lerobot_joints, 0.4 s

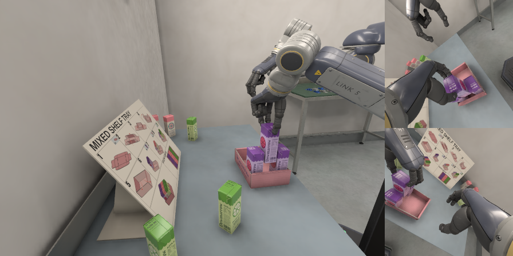R joints 33 90 -61 103 62 -100 56, 502 -104 1143, 0 0 -100, 100 7 0, 62, tips 15 8 125, 23 85 125, 6 85 125, -10 40 66, -21 39 59. L joints 23 75 -50 69 87 -95 -45, 544 72 1077, -1 0 -100, -7 100 0, 43, tips 15 -18 124, 24 -75 125, 6 -75 125, -10 -43 56, -22 -42 51. Torso joints 603. Base. Camera 774 585 1293, 1 -93 -37, -100 2 -7
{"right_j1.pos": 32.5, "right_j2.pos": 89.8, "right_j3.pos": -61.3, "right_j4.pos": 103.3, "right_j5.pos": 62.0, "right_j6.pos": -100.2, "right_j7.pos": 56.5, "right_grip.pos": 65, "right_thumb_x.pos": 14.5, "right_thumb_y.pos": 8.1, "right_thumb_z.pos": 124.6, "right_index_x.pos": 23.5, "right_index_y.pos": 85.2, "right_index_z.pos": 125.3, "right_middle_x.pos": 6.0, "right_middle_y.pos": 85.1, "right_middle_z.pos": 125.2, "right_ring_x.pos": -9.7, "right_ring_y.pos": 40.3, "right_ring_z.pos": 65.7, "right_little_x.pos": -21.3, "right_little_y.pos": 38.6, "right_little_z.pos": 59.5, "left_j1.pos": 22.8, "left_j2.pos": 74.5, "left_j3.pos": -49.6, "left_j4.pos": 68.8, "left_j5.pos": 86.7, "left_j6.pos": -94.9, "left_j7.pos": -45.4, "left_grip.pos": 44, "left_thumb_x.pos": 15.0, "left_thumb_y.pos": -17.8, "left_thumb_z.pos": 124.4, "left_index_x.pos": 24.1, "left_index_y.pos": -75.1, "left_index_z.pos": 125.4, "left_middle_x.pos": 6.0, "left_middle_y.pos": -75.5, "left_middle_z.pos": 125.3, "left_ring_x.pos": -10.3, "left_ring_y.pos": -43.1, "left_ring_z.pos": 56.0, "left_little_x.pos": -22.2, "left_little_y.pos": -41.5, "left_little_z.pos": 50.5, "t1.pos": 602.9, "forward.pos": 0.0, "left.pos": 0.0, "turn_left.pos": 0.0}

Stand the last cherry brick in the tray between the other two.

{"right_j1.pos": 32.5, "right_j2.pos": 89.8, "right_j3.pos": -61.3, "right_j4.pos": 103.3, "right_j5.pos": 62.0, "right_j6.pos": -100.2, "right_j7.pos": 56.5, "right_grip.pos": 65, "right_thumb_x.pos": 14.7, "right_thumb_y.pos": 7.6, "right_thumb_z.pos": 124.6, "right_index_x.pos": 23.4, "right_index_y.pos": 85.4, "right_index_z.pos": 125.3, "right_middle_x.pos": 5.9, "right_middle_y.pos": 85.2, "right_middle_z.pos": 125.2, "right_ring_x.pos": -9.7, "right_ring_y.pos": 40.3, "right_ring_z.pos": 65.8, "right_little_x.pos": -20.8, "right_little_y.pos": 38.6, "right_little_z.pos": 59.0, "left_j1.pos": 24.6, "left_j2.pos": 69.3, "left_j3.pos": -52.8, "left_j4.pos": 69.8, "left_j5.pos": 84.6, "left_j6.pos": -91.0, "left_j7.pos": -48.7, "left_grip.pos": 29, "left_thumb_x.pos": 15.6, "left_thumb_y.pos": -29.9, "left_thumb_z.pos": 122.4, "left_index_x.pos": 22.9, "left_index_y.pos": -68.7, "left_index_z.pos": 124.7, "left_middle_x.pos": 6.0, "left_middle_y.pos": -69.2, "left_middle_z.pos": 123.5, "left_ring_x.pos": -10.4, "left_ring_y.pos": -43.3, "left_ring_z.pos": 56.0, "left_little_x.pos": -21.8, "left_little_y.pos": -41.6, "left_little_z.pos": 50.4, "t1.pos": 602.6, "forward.pos": 0.0, "left.pos": 0.0, "turn_left.pos": 0.0}
